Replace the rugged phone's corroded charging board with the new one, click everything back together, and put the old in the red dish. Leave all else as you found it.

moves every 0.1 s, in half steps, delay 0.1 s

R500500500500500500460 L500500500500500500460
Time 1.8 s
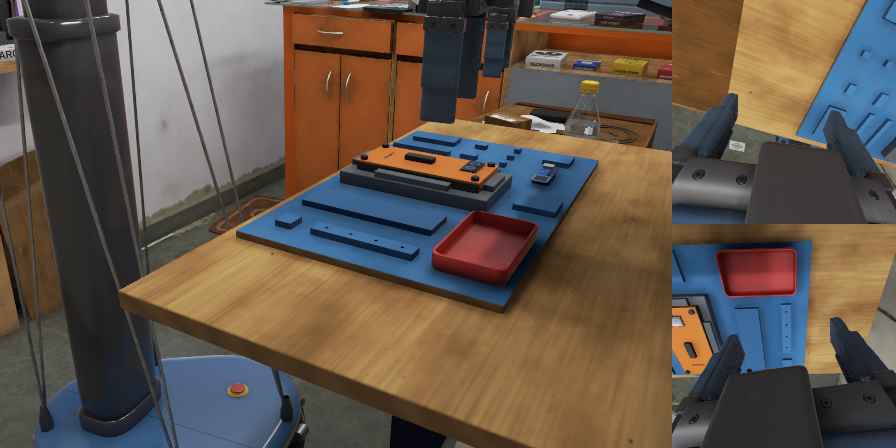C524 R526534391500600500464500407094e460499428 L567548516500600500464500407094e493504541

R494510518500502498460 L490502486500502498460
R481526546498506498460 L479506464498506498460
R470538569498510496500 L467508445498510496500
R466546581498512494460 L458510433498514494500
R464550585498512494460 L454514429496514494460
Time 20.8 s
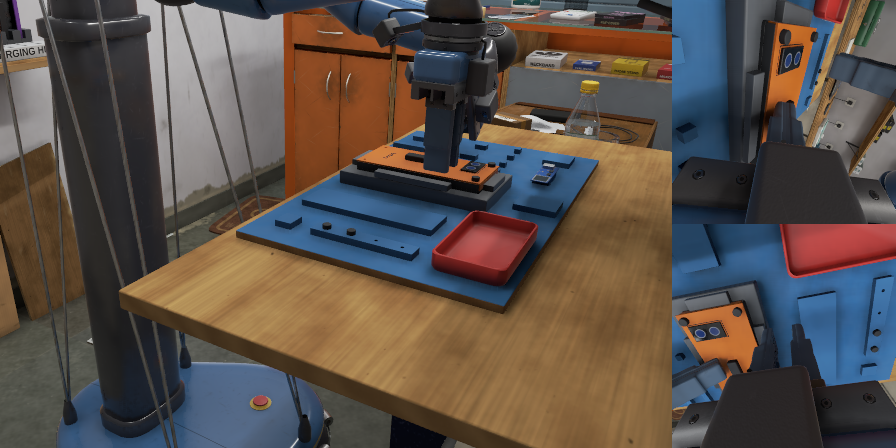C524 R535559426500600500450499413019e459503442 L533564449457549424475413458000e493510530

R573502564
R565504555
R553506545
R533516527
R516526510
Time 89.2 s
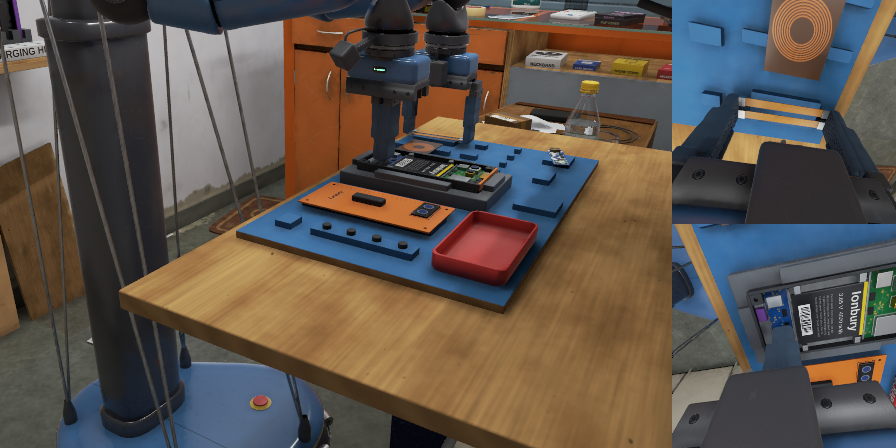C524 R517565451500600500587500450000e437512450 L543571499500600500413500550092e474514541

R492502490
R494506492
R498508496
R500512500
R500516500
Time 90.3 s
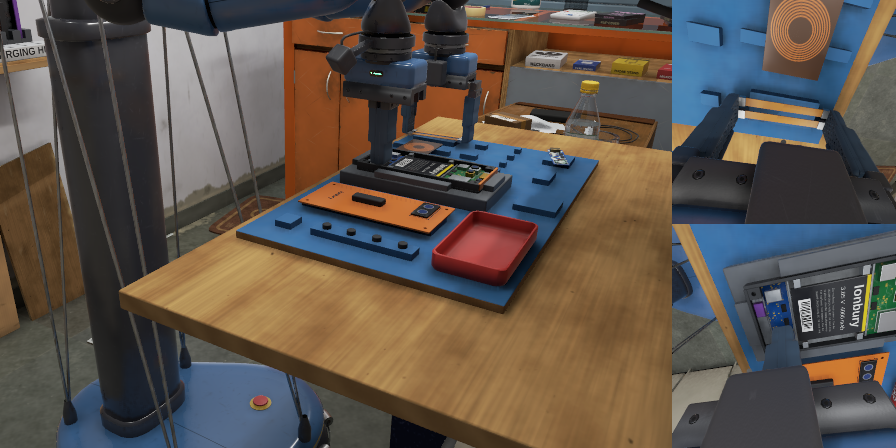C524 R516566449500600500587500450000e436512449 L542571499500600500413500550092e474514541

R498484498 L500498500
R494474484 L500490502
R491470472500502500526 L498480500
R489478470500512500500 L496460492
R491490472500524500500 L494446480
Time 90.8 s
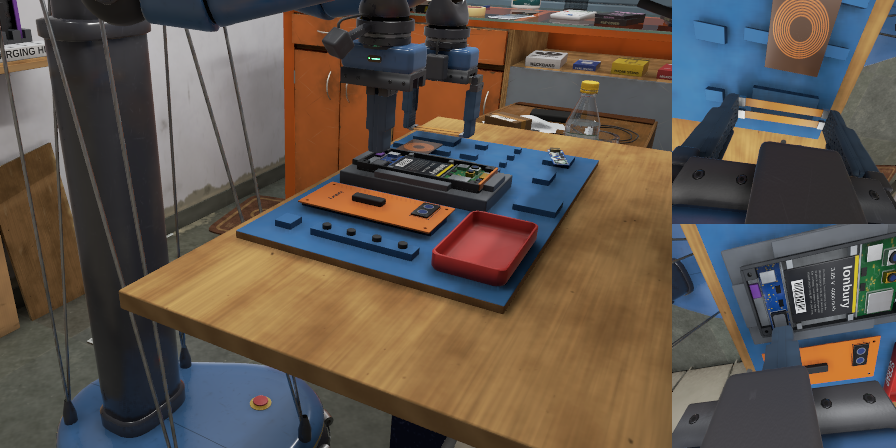C524 R514560444500600500585500447000e435512449 L542566498500600500413500550092e475514540

R491498468500530500500 L487460446
R487500462500532500500 L480484412
R485500458500534500500 L474496395
R485500456498534502500 L472498391
R485500458498534502500 L474500391
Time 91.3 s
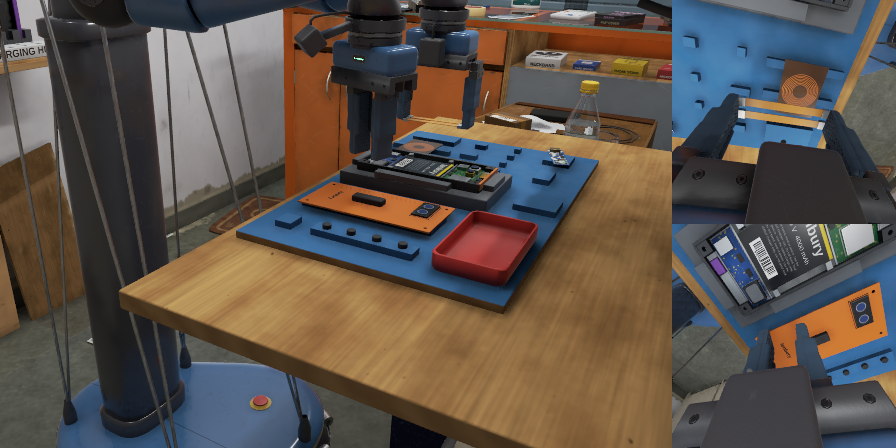C524 R511560434500600500564500423026e433513447 L536561476500600501413500550092e481513532

R485500460500534500500 L474500393498498500500
R485500458500534500500 L474500395
R485498458500534500500 L476502405
R487498462500530500500 L484510434
R489500470500526500500 L491518464
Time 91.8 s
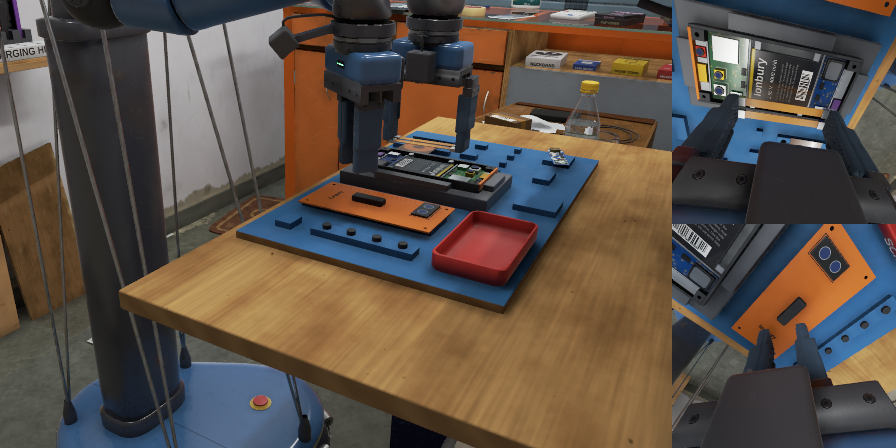C524 R507560422500600501537500407026e431513445 L530562450500600500413500549092e487509517

R492500484 L496516486
R498500496498504500500
L500500502500500500500
hold
hold
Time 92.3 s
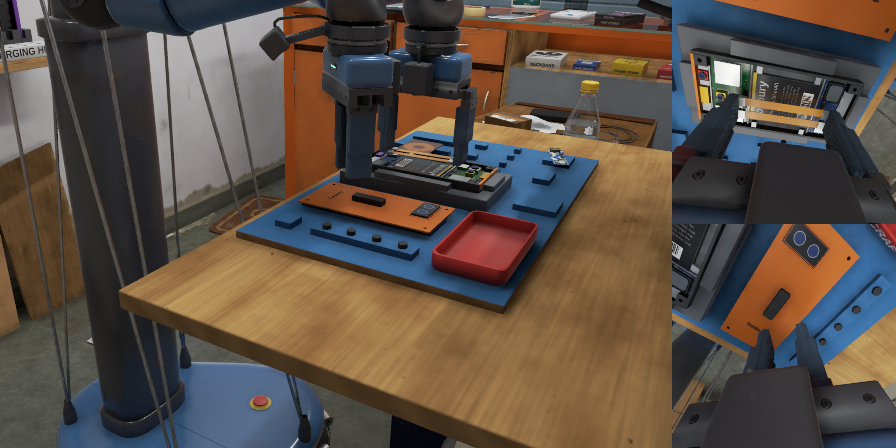C524 R506560420500600500531500405026e431513445 L529564449500600500413500549092e487509516

L500506500
L502514500
L502514502
L500510502
L500512500
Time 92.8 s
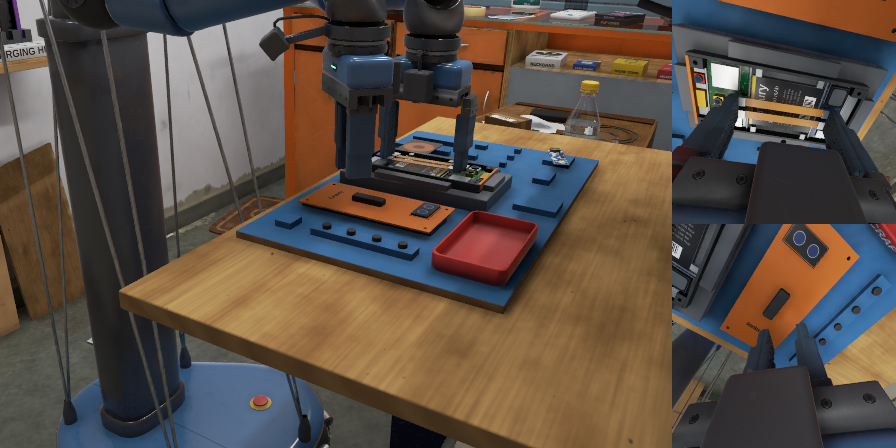C524 R506560420500600500531500405026e431513445 L530567449500600500413500549092e487509516

L500514500500498500500
R500500500 L500522500
L500528502
L500528502
hold
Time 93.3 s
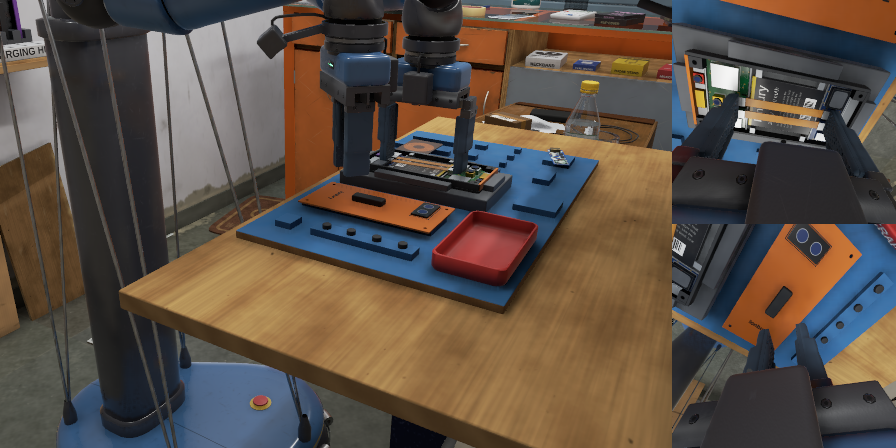C524 R505560421500600500531500405026e431513445 L530567448501600499412501548092e488508516

hold
hold
L500512502
L500504502502500500510
L500500500
R502498500500502500500 L500500500500500500500
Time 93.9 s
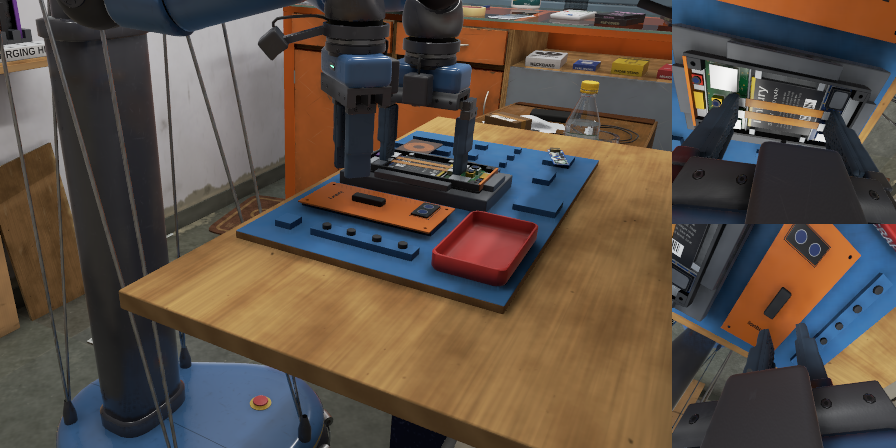C524 R506560420500600500531500405026e431513445 L530567448500600500413500548092e487509516

R502498502500516500500 L500494500
R502500502500530500500 L500484504
R504502502500534500500 L502474518
R506502502500536500500 L503470538500500500464
R506502502500538500500 L507480564
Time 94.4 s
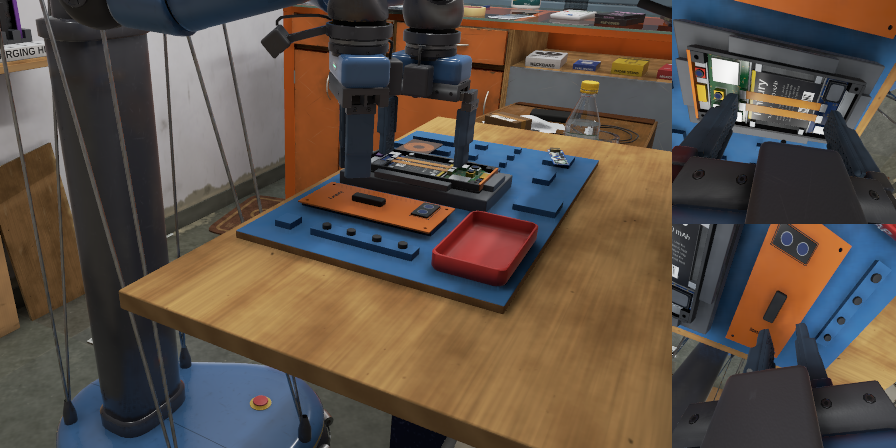C524 R507560420500600500509500400026e431513445 L530563451500600500413500549094e486510519

R506502504500538500500 L506494586500502500500
R506500504500536500500 L506500594
R506502504500536500500 L508500594502502500500
R508506504500536500500 L506504580
R510508506500536500500 L505510562
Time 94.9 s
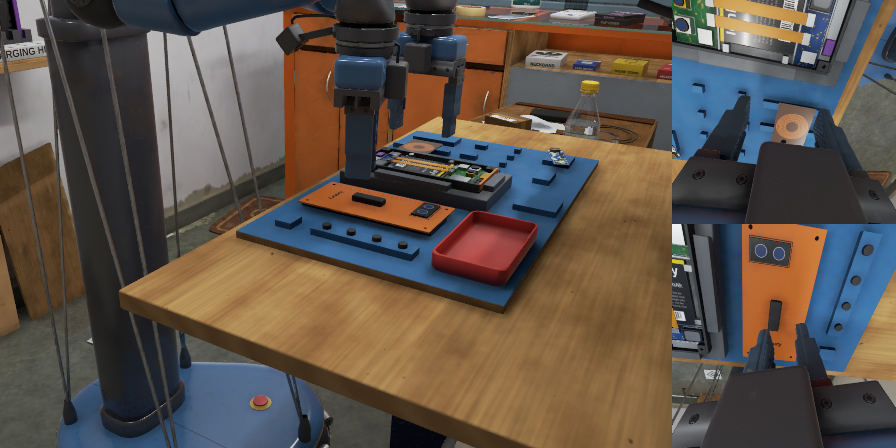C524 R508561421500600500473500404026e433512445 L532561475500600500413500550058e478513534

R512512508500536500500 L503520538
R512514510500532500500 L502526516
R508508506500518500500 L500518506
L500506502
R500500500
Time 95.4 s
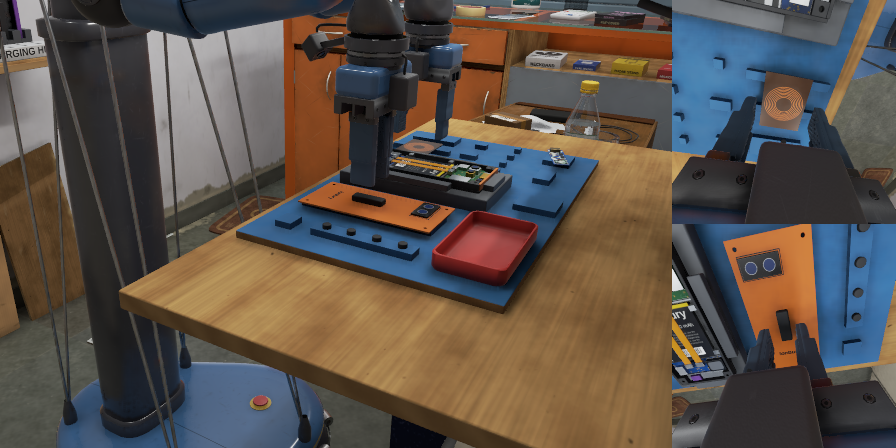C524 R511563423500600500450500414026e435512445 L533566482500600500413500550058e476514538

hold
L500502500
L500512500500502500500
L502520502
L502520502
L500514500
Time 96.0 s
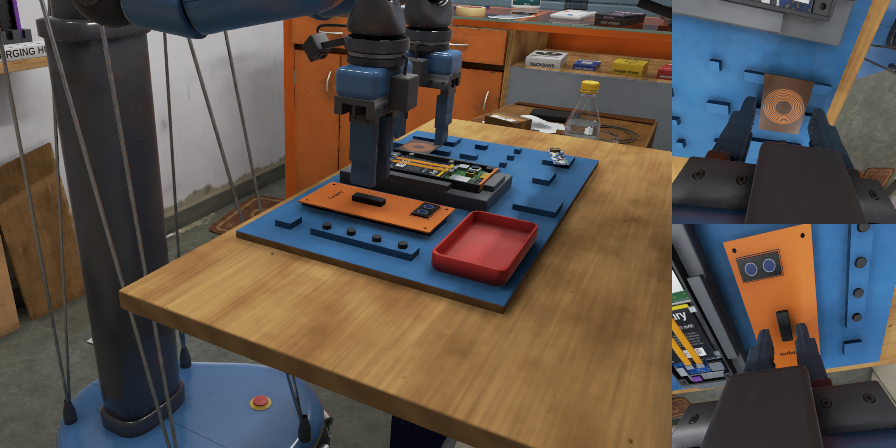C524 R511563423500600500450500413026e435512445 L533569482500600500414500551058e476514538

L498510500
L500508500
L500504500
hold
L500502500500500500480
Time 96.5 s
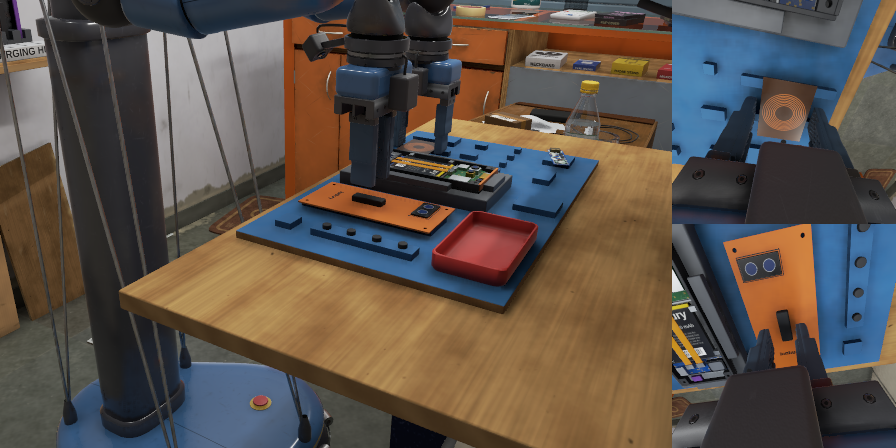C524 R511563423500600500450500413026e435512445 L533571482500600500414500551058e476514538

hold
hold
hold
hold
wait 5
L500494500
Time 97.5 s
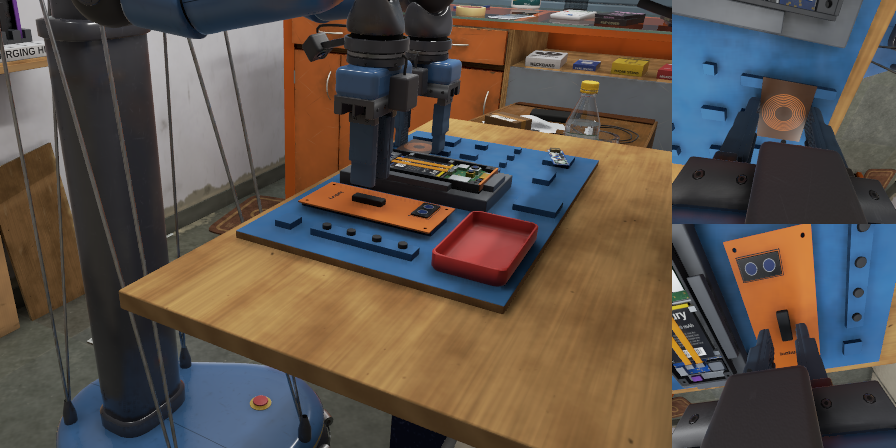C524 R511563423500600500450500413026e435512445 L533571482500600500414500551050e476514538

L500482500
L500462496
L498450484
L495460452
L492480420
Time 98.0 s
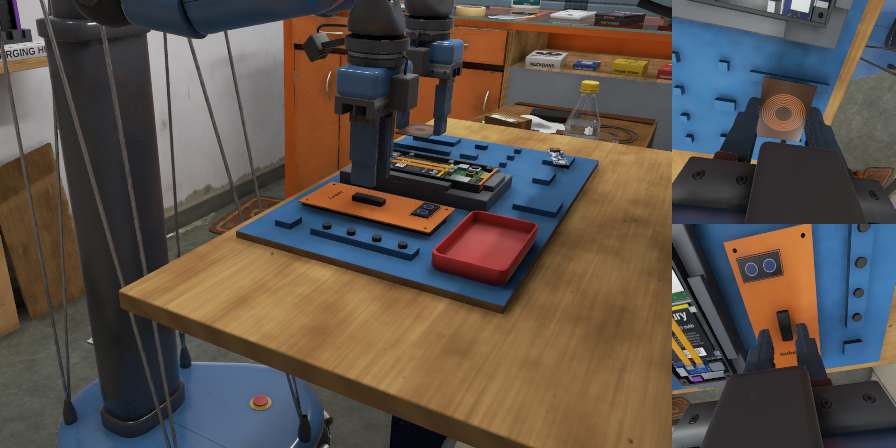C524 R511563423500600500450500413026e435512445 L532562477501600500414500550050e478513535

L490494404500498502500
L492498400
L492498404
L490500416
L493508442
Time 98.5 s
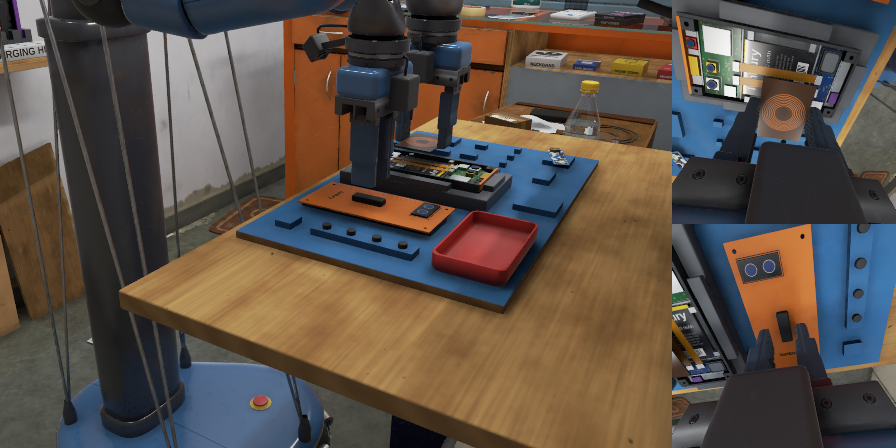C524 R511564423500600500450500413026e435512445 L530562451500600501413499550050e487509518

L497516470
L498512490
hold
L500500500
hold
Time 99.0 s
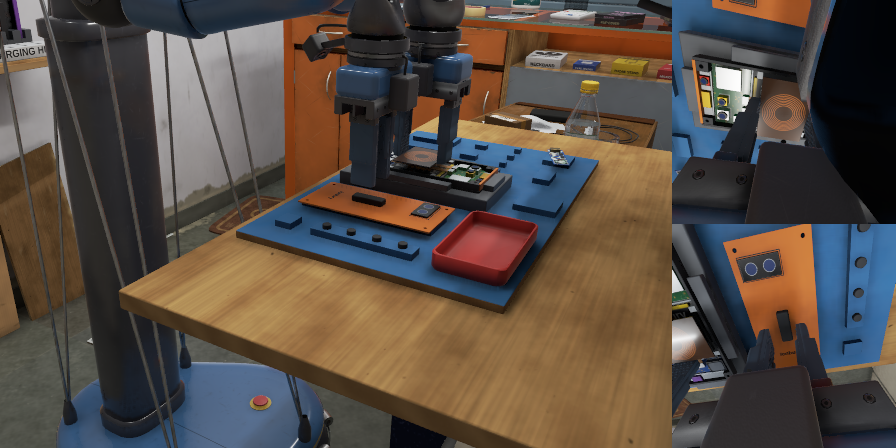C524 R511563423500600500450500413026e435512445 L529564447500600500413500550050e488508515

L500502500
L500506500
L500510502
L502510502
L500508500500500500510
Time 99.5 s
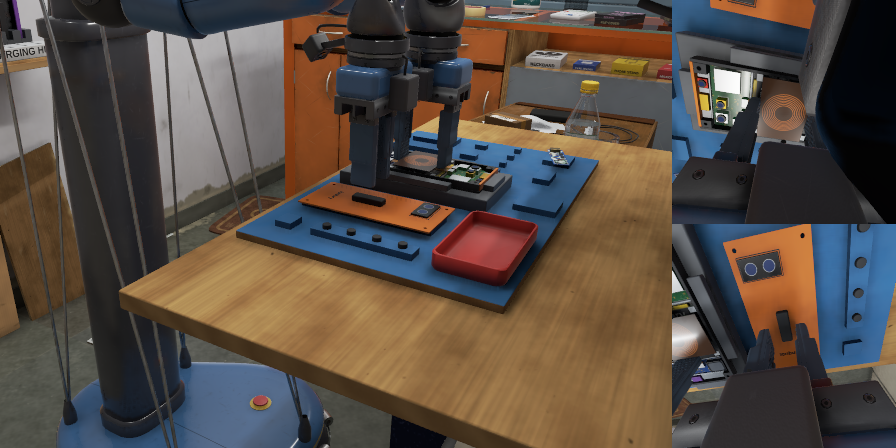C524 R511563423500600500450500413026e435512445 L529566447500600500413500550050e488508515

L500502500500500498505
hold
hold
hold
hold
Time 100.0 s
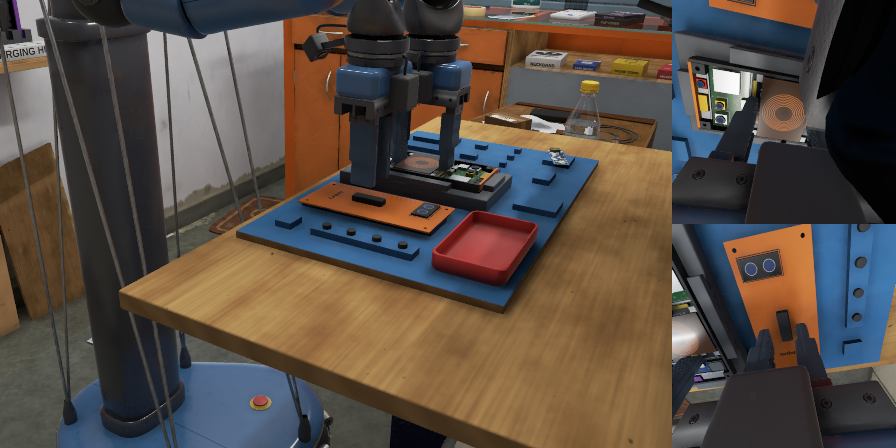C524 R511563423500600500450500413026e435512445 L530566447501600500413500550055e488508515

L500500500
hold
hold
L500494500
L500490500500500500479
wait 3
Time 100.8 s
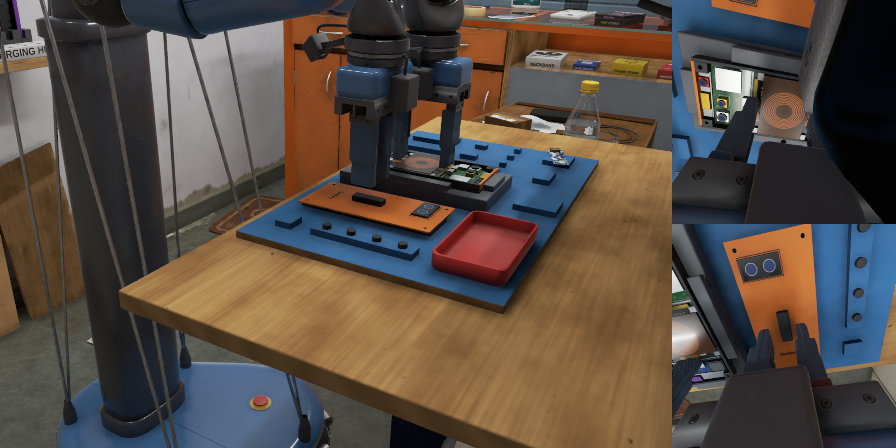C524 R511563423500600500450500413026e435512445 L530565447501600500413500550055e488508515

hold
hold
hold
L500504500
L498510500
L498512500
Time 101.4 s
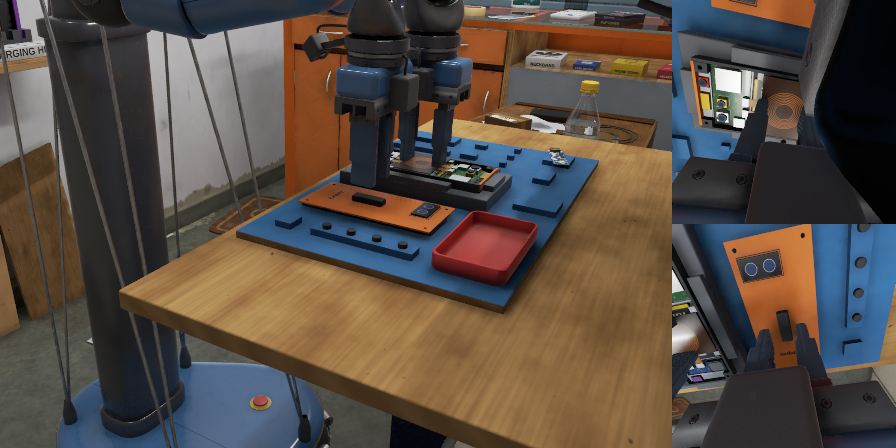C524 R511563423500600500450500413026e435512445 L530566447501600500413500550034e488508515

L498514500
hold
L500512500500500502500
hold
hold
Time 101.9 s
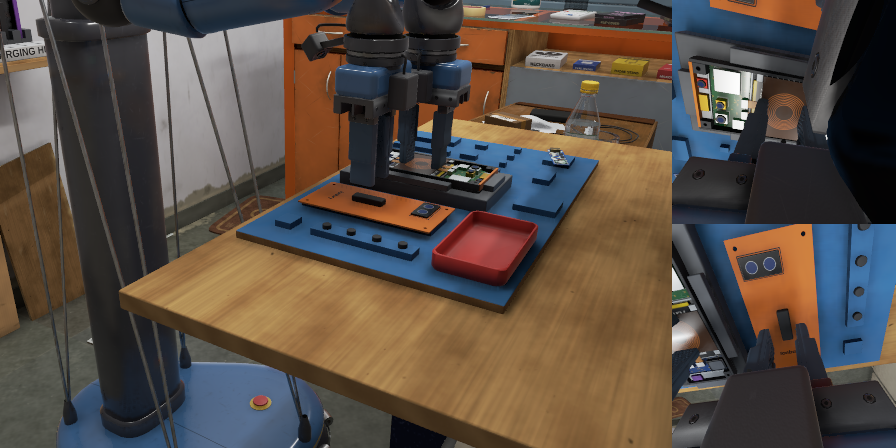C524 R511563423500600500450500413026e435512445 L529566447500600500413500550034e488508515

L500506500
L500500500
L500492500
L502484502
L510472512
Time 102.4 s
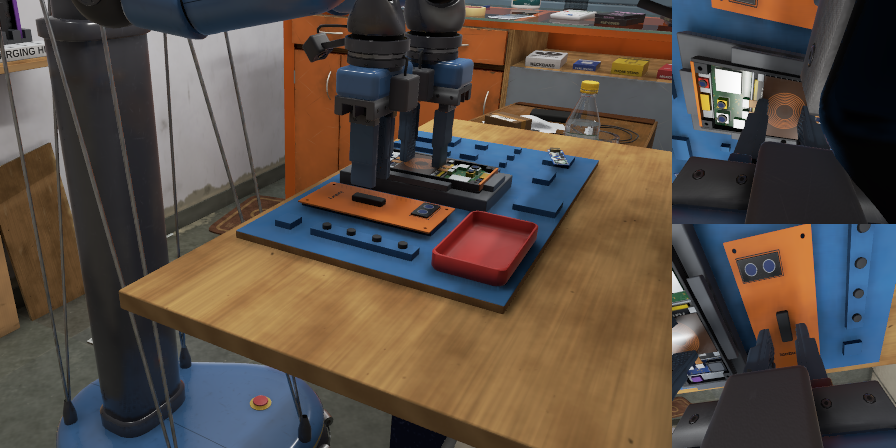C524 R511564423500600500450500413026e435512445 L530564447500600500413500550034e488508515

R498500502 L521464522498500500487
R500510500 L527474525492496502500
R502520498 L533490525484490506500
R502524498 L545500533478486507500
R502524498 L559502539474486509500
